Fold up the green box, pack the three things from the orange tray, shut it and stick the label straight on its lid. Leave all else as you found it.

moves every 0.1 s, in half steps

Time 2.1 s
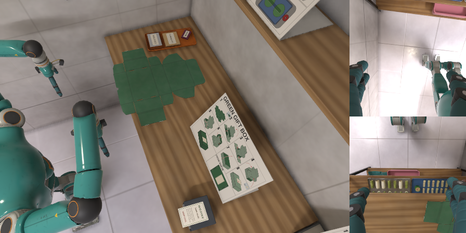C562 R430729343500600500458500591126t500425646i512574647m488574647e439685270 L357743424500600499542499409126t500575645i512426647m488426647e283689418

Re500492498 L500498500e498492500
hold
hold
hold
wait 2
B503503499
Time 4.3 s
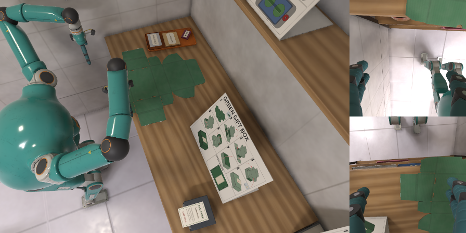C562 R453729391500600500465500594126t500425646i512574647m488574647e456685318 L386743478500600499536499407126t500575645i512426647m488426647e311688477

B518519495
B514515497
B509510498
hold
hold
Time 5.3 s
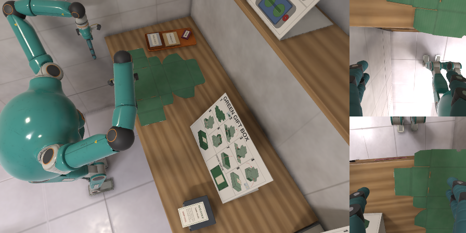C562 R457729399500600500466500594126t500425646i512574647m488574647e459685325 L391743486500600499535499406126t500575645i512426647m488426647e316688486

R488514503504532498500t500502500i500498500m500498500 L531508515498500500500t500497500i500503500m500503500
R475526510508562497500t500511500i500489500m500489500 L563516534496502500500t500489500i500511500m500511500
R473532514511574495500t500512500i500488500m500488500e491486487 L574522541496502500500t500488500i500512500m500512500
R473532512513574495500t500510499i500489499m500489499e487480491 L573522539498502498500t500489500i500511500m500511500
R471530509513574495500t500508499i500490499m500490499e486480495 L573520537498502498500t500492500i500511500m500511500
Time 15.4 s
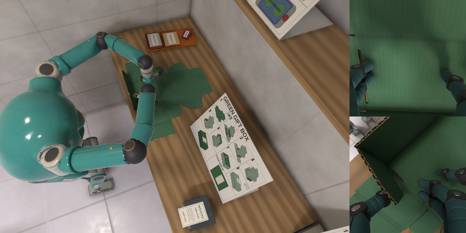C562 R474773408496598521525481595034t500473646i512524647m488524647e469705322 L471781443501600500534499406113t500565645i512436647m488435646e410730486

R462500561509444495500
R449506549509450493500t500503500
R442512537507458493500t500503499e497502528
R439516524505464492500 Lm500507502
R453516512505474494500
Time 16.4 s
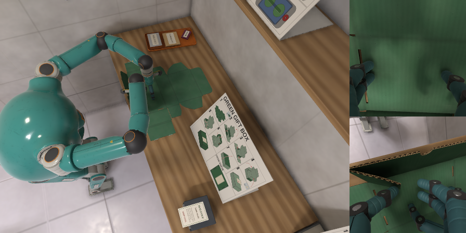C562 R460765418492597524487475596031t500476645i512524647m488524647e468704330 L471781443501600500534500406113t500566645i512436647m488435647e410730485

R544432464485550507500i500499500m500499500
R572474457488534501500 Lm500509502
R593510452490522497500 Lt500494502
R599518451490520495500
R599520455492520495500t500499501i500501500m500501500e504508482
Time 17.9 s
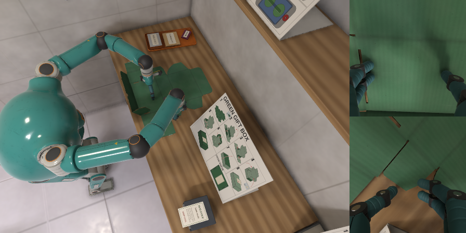C562 R515779403510598518541480589033t500474645i512524647m488524647e471714329 L471781443501600500534499406113t500566645i512436647m488435646e410730486

R497508514
R499502514 Lm500510502
R499500514 Lt500492502
R497502514t500502500
R495502512502500500500
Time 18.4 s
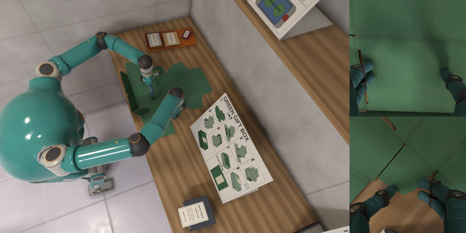C562 R515780405511598517541480589036t500471646i512524647m488524647e471714331 L471780443502600499534499406113t500565646i512436647m488435646e410730486

R495502510t500505500 Lt500493501m500511502
hold
Rt500507499
R495498510
R497486512t500508498
R497472514 Lm500512502
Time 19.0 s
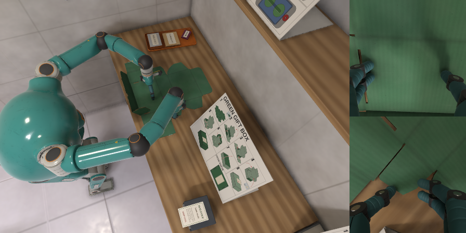C562 R515779405511598517541480589036t500471646i512524647m488524647e471714331 L471781443501600500534499406113t500565645i512436647m488435646e410730486

R494464518t500509498
R492460523t500510498
R489458531
R486462539t500510498e489476531 Lm500511503
R486468547t500510497e487480537
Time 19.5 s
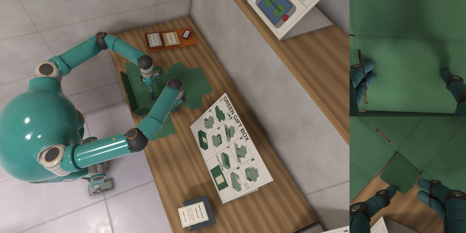C562 R513767409511598517541480589035t500473646i512524647m488524647e469709335 L471781443502600500534499406112t500565645i512436647m488436646e410730486

R490478523510500499500t500510497
R499492472525500494500 Lt500493502
R505498448525500492500t500502500
R503496466514500495500t500495502
Rt500493502
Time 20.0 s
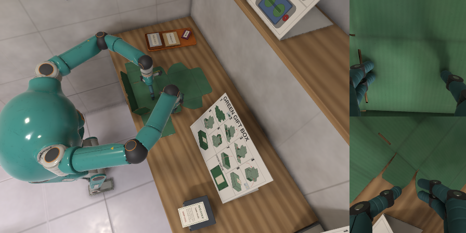C562 R512764405515594531540466585027t500480644i512524647m488524647e470707321 L471780443501600500534500406112t500565645i512436647m488436647e410730486

hold
hold
hold
Lm500510502
R506504501
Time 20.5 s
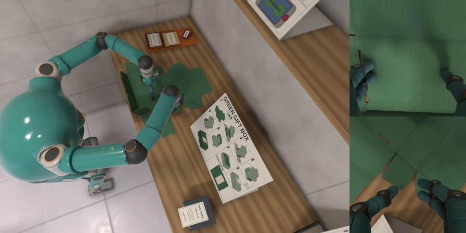C562 R511764406515594531540466585032t500475645i512524647m488524647e470707321 L471780443501600500534500406112t500565645i512436647m488437647e410729485

Lm500509502
hold
R502502502
hold
R504510496502500498500
R514550475515500493500
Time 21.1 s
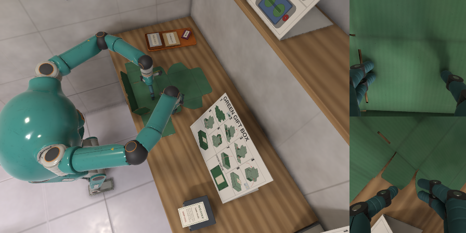C562 R512766405516593533539463584032t500475645i512524647m488524647e470707320 L471780443501600500534500406112t500565645i512436647m488437647e410729485

R522588456525500488500e504542412 Lm500508501
R513570471521500490500
R499532506513500495500
R491508533502496500500 Lt500493503
R488498541494492503500 Lm500508502
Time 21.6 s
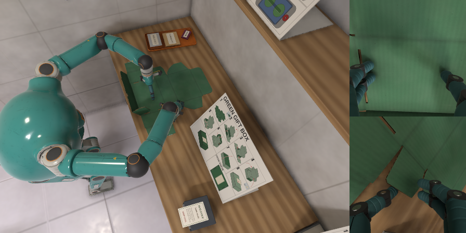C562 R513777404519588544535452580032t500475645i512524647m488524647e471714310 L471781443501600500534499406112t500565646i512436647m488437646e410730485

R488480541489486505500
R486466539489478505500
R484460543492470503500 Lm500507502
R484466545494466501500 Lt500493501
R481474550496462500500
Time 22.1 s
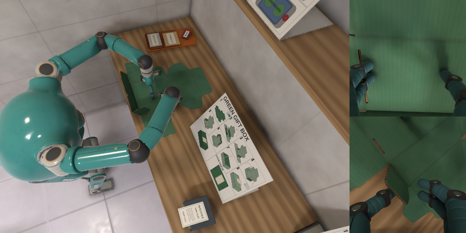C562 R508768416506591540515459590034t500474646i512524647m488524647e471713324 L471780443502600499534499406112t500565646i512436647m488436646e410730486

R477486556498460500500
R474500558500460500500e495514558
R477512554500460500500e492514562
R481522548496460500500
R484530543494464499500 Lm500507502
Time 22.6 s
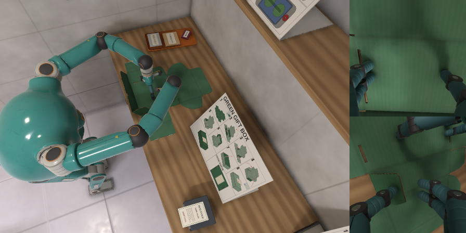C562 R501770430491592538479461590034t500474646i512524647m488524647e469717341 L471781443501600500534499406112t500565646i512436647m488436646e410730485

R487534533492472497500 Lm500507503
R490532523492480497500
R495526516494490497500t500502500
R499520510 L494530503t500497502i500498500m500504502
R504510504500500500500t500501500 L498514504506500505500t500498502m500503502
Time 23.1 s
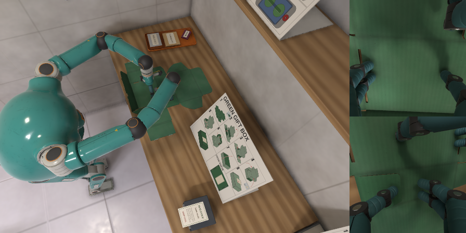C562 R498776434488594532468466588032t500475645i512524647m488524647e466721352 L471780443501600500534500406112t500565646i512435647m488437648e410729485

R504502500t500499500i500501500m500501500 L500492502i500498500m500502501
R501474492492500497500t500498500 L498460504t500498501
R500446484484500495500t500495500i500504500m500504500 L491430509502496500500t500501500m500496499
R493432489481500492500t500493500i500505500m500505500 L476426522496484498500t500504499m500495498
R487436493477500492500t500495500i500503500m500503500 L465436533490470495500t500498498i500505500m500499498
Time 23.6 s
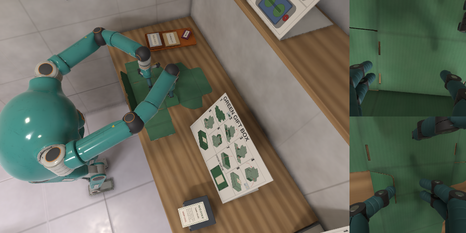C562 R498765432493597521466477591041t500470645i512528647m488528647e463715355 L468767446501600499542499409114t500566647i512433646m488435648e408723487

R481448470478500494500t500490500i500510500m500510500 L462444537487462493500t500489498i500512500m500508498
R475462445482502494500t500484500i500517500m500517500e511452451 L460448536485460493500t500489499i500512500m500510499
R460484460486502495500t500477500i500524500m500524500e508460455 L453462534488454495500t500491500i500512500m500511500e434480544
R440502492486500497500t500473500i500527500m500527500e495474487 L443476535490444499500t500495500i500512500m500512500
R434518518486498497500t500481500i500521499m500521499e489488515 L436488538490440501500t500496500i500512500m500513500
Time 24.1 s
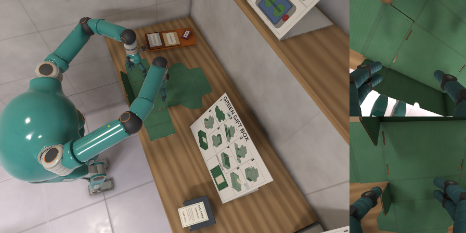C562 R487759424498600506466493594096t500442646i512556648m488556648e463705350 L454756456509599491577487438084t500552646i512451646m488451647e391718499

R439534524486500497500t500487499i500513499m500513499e489506527 L434498538492440503500t500495500i500512500m500512500
R452550524488500497500e491518531 L435502534492440503500t500494500i500512500m500512500
R466562519490500497500t500497500e493524533 L437508528492440503500t500492500i500512500m500512500
R483564510t500499500e500526522 L438524522494446503500t500491500i500512500m500512500
R496560504498500500500t500501500 L440542515496454504500t500491500i500512500m500512500
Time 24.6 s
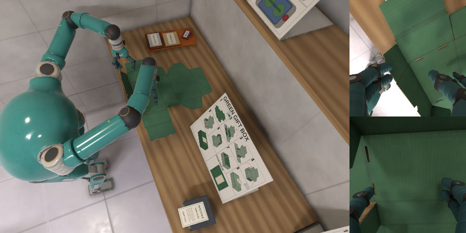C562 R477773429501600498466503594113t500434645i512564647m488564647e461709357 L436759463512599490598487488057t500542646i512468647m488468647e369715507

R500550500t500501500 L445554507496460502500t500489500i500505500m500505500
R500540500 L455556504496464502500t500488500i500505500m500505500
R500528500 L485554507498478502500t500488500m500503500
R500524500 L517552512t500498499i500504499m500504499
R502520500 L529548511t500491497i500510498m500510498
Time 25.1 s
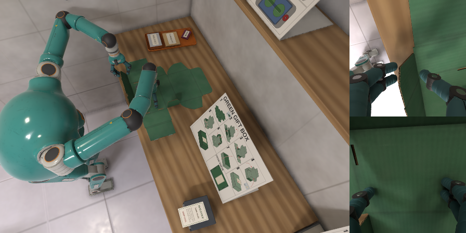C562 R477781429501600499466502594112t500435645i512564646m488564646e462714357 L432773465513599490599488510037t500529645i512476646m488476646e359717508

R502526500 L525540508t500497500i500502500m500502500
R500526500 L516524505t500488498i500506499m500506499
Lt500500501i500496501m500496501
Li500496501
hold
